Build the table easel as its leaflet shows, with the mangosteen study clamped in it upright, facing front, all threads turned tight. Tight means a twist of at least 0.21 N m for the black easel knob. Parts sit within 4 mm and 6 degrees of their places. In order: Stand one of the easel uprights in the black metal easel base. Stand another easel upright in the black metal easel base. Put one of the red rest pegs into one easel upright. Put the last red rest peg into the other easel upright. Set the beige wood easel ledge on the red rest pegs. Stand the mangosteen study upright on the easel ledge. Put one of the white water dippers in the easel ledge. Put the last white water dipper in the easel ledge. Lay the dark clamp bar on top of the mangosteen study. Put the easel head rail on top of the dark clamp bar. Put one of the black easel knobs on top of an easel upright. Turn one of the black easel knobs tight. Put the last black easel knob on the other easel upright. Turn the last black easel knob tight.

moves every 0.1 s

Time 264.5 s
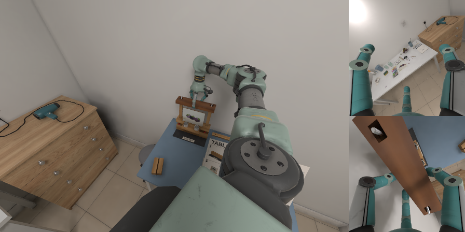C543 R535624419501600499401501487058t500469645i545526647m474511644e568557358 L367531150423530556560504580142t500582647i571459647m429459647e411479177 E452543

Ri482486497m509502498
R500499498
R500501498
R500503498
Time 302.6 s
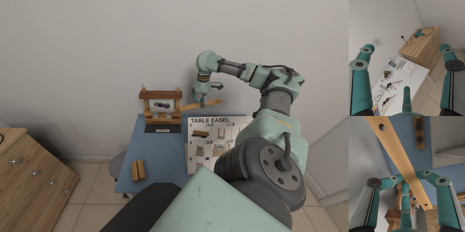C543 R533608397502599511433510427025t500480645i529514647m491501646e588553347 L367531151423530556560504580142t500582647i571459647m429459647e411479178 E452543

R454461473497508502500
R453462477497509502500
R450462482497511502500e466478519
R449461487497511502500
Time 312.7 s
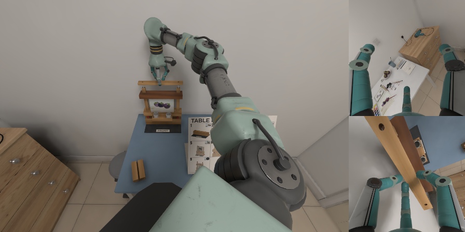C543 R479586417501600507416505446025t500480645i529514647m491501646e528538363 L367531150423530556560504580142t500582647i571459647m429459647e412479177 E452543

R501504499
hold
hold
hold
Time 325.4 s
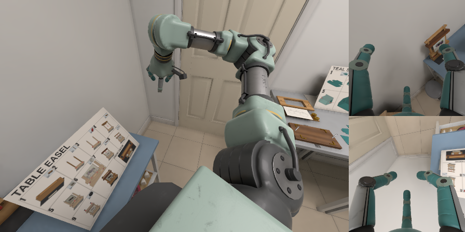C543 R484570381483588545414510449051t500467646i529516647m471517646e558534360 L367531150423530556560504580142t500582647i571459647m429459647e413479175 E452543

B500500429
B501500433
B501500437
B500500442
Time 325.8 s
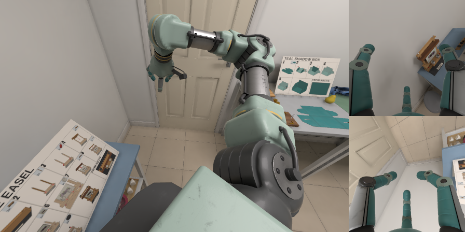C543 R484570381483587545414510449051t500467646i529516647m471517646e559534359 L367531150423530556560504580142t500582647i571459647m429459647e413479175 E452543

B500500447
B500499453
B500499460
B500500466
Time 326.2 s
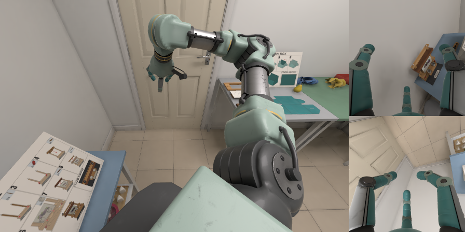C543 R484570381483587545414510449051t500467646i529516647m471517646e560534359 L367531150423530556560504580142t500582647i571459647m429459647e412479176 E452543

B500500472
B500500478
B500500486
B500500492
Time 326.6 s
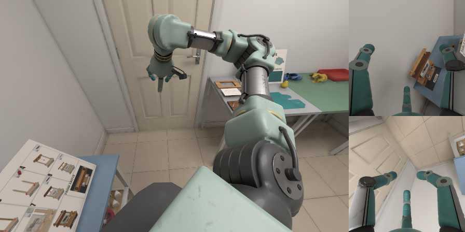C543 R484570381483587545414510449051t500467646i529516647m471517646e562534358 L367531150423530556560504580142t500582647i571459647m429459647e412479177 E452543

hold
hold
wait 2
E506499
E523497
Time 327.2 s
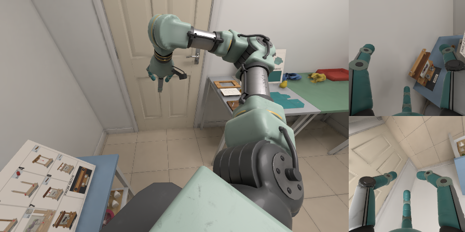C543 R484570381484587546414510450051t500467646i529516647m471517646e562534358 L367531151423530557560504580142t500582647i571459647m429459647e411479178 E452543

E550494
E581490
E611486
E636483
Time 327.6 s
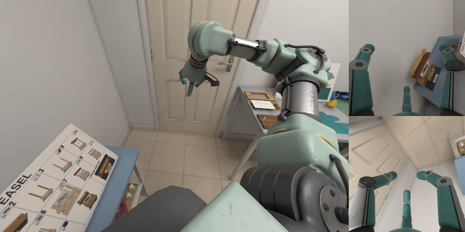C541 R527570380497587548404510475051t500467646i529516647m471517646e595534336 L350532191442530576580504560142t500582647i571459647m429459647e400480204 E468541

E654481
E665480
E668479
E663480
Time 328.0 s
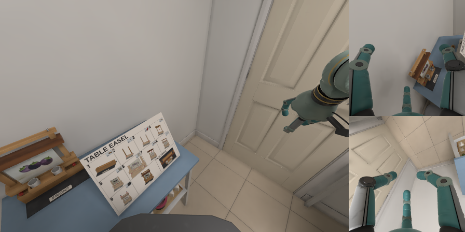C536 R614572330528587540409510541051t500467646i529516647m471517646e641536253 L358534292501530595600504497142t500582647i571459647m429459647e406481271 E507536

E650481
E629484
E603487
E571491
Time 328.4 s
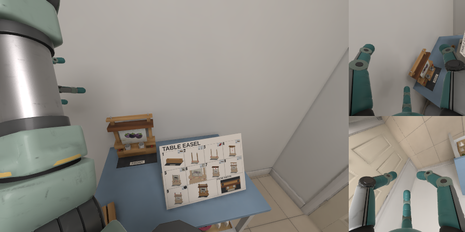C532 R651574250545587518447510584051t500467646i529516647m471517646e631538171 L417535360554530579582504443142t500582647i571459647m429459647e445483316 E540532

hold
hold
hold
hold
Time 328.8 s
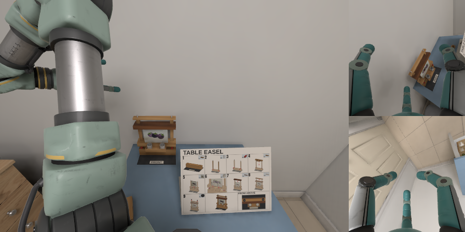C531 R653574229547587512459510591051t500467646i529516647m471517646e622538154 L436535370564530571573504432142t500582647i571459647m429459647e458483323 E548531

hold
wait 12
L500499500501500501500
L501499503504501504500
L502498506507502508500
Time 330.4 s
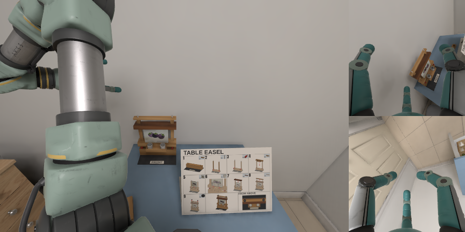C531 R653574229547587512459510591051t500467646i529516647m471517646e622538154 L436535371564530571573507432142t500582647i571459647m429459647e459483323 E548531

L504498510511503512500
L506498513515504516500
L507499516519505520500
L509499519522506524500
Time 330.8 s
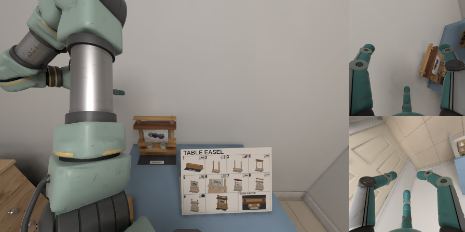C531 R653574229547587512459510591051t500467646i529516647m471517646e622538154 L438535376561530573565533432142t500582647i571459647m429459647e463485326 E548531

L510500521524507528500
L512501523526508531500
L513503524528509534500
L515504525530509537500
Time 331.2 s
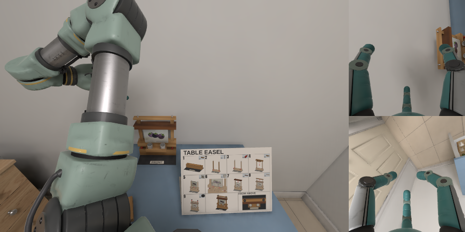C531 R653574229547587512459510591051t500467646i529516647m471517646e622538154 L442536384558529576538573443142t500582647i571459647m429459647e471490332 E548531

L515506526531510539500
L516508526532510541500
L516510525532511542500
L516512524532511543500
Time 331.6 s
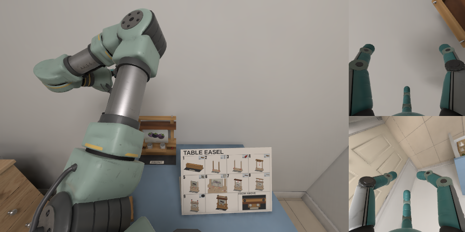C531 R653574229547587512459510591051t500467646i529516647m471517646e621538154 L448539393553527580490596474142t500582647i571459647m429459647e481499340 E548531

L515514522531511543500
L515515521530511543500
L514516519529510542500
L513517517527510540500
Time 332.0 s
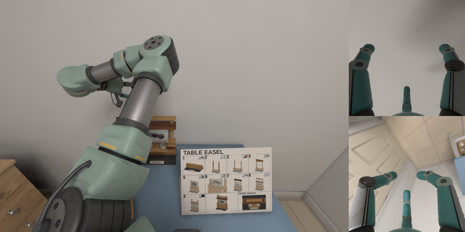C531 R653574229547587512459510591051t500467646i529516647m471517646e621538154 L453545401550525583442581510142t500582647i571459647m429459647e489511346 E548531

L511517514525509538500
L510516512523509535500
L509515510521508532500
L507514508518507528500
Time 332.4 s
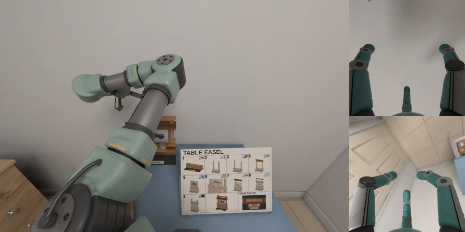C531 R653574229547587512459510591051t500467646i529516647m471517646e621538153 L457550405549524584418545535142t500582647i571459647m429459647e495522350 E548531

L505513506515506524500
L504511504512504520500
L503508503510503515500e509515502
L502504502507502510500
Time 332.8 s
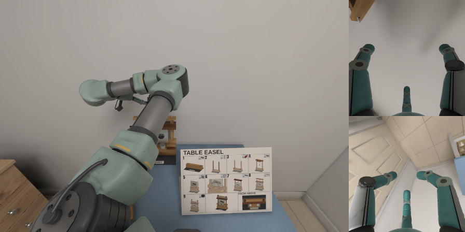C531 R653574229547587512459510591051t500467646i529516647m471517646e621538153 L458554407548523585412519544142t500582647i571459647m429459647e498529352 E548531

hold
L500500499501501502500
hold
hold
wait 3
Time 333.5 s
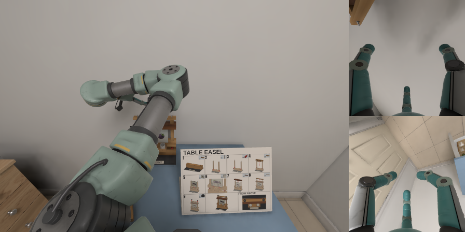C531 R653574229547587512459510591051t500467646i529516647m471517646e621538153 L459555407548523585412516545142t500582647i571459647m429459647e498529352 E548531

L498498499
L498497498
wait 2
L499499499
hold
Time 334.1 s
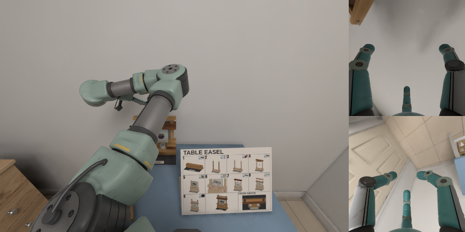C531 R653574229547587512459510591051t500467646i529516647m471517646e621538153 L459554407548523585412516545142t500582647i571459647m429459647e498529352 E548531

hold
L505482500505493498500t500495500i496503500m504503500e521505493
L511465500509486497500t500488500i489506500m511506500e540513486
L517451499513481495500t500488500i490506500m510506500e555526481
L518450498513481495500t500490500i490505500m510505500e554537481
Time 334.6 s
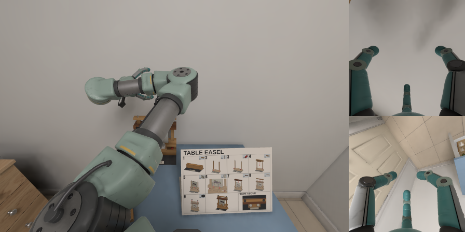C531 R653574229547587511459510591051t500467646i529516647m471517646e622538153 L461546408538515591408515535127t500572647i562464647m438464647e508532348 E548531

L513464498510486496500t500494500i491505500m509505500
Lt500495500i490506500m510506500
L499494500t500495500i491506500m509506500
Lt500494500i490506500m510506500
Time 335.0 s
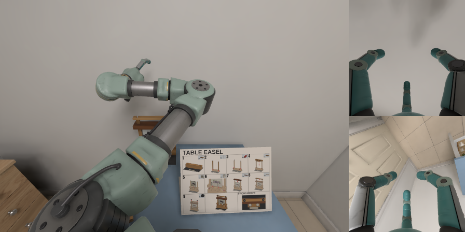C531 R653574229547588512459510591051t500467646i529516647m471517646e621538154 L464536407526506596404515525106t500564647i551471647m449471647e517539345 E548531

Lt500493500i490506500m510506500
Lt500492500i490505500m510505500
Lt500491500i490506500m510506500
Lt500491500i490506500m510506500
